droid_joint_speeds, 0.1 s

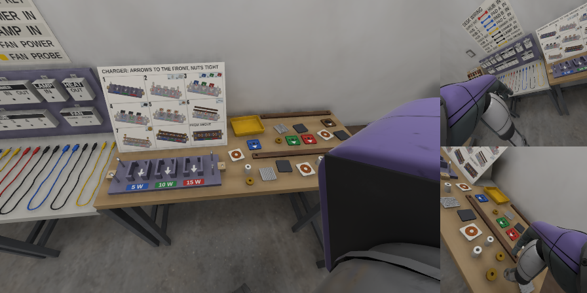R joints -6 34 77 102 72 -92 -40, 198 -593 102, 0 1 -100, 100 -5 0, 17, tips 15 24 124, 15 69 125, 6 44 74, -10 40 66. L joints 125 116 -46 138 112 -94 27, 240 360 377, 0 0 -100, -100 0 0, 96, tips 15 12 123, 21 -106 124, 4 -106 125, -13 -107 122. Torso joints 441. Base. Head -32 49. Camera 149 -41 502, 56 -35 -75, -53 -85 0

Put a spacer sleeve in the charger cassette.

[-0.05, 0.06, 0.09, -0.54, -0.01, 0.13, -0.44, 0.82, 0.000, 0.000, 0.000, 0.000, 0.000, 0.000, 0.000, 0.000, 0.000, 0.000, 0.000, 0.000, 0.00, 0.00, 0.00, 0.00, 0.00, 0.00, 0.00, 0.00, 0.000, 0.000, 0.000, 0.000, 0.000, 0.000, 0.000, 0.000, 0.000, 0.000, 0.000, 0.000, 0.000, 0.000, 0.000, 0.00, 0.00, 0.00]
